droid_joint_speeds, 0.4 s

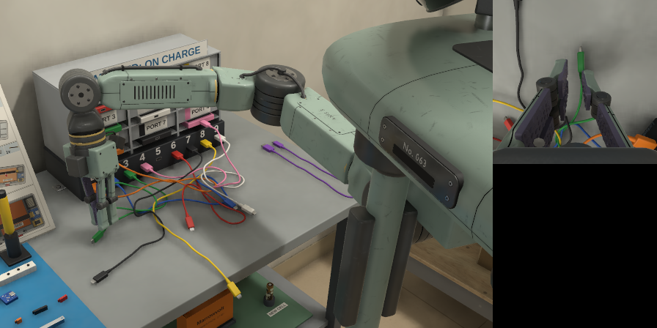R joints -6 95 -85 82 106 -97 -41, 575 424 46, -19 -3 -98, 74 65 -17, 16. Torso joints 617. Base. Camera -392 490 737, 80 -29 -52, -33 -94 2

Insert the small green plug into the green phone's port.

[-0.45, 0.06, -0.34, -0.73, 0.21, -0.33, -0.44, 0.88, 0.001, 0.000, 0.000, 0.000]
